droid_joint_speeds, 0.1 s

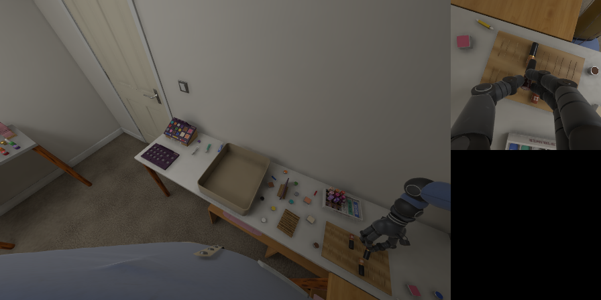R joints 85 66 -127 93 -71 7 24, 472 -621 100, -43 0 -90, -5 100 2, 6, tips 0 -15 176, 15 9 176, -15 19 178. Torso joints 935. Base. Camera 129 15 968, 61 22 -76, 33 -95 -1

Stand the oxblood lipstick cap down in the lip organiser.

[-0.01, 0.25, 0.28, 0.58, 0.27, -0.94, 0.52, 1.00, 0.000, 0.005, -0.009, 0.000, 0.000, 0.000, 0.000, -0.018, -0.009, -0.019, 0.000, 0.000, 0.00]
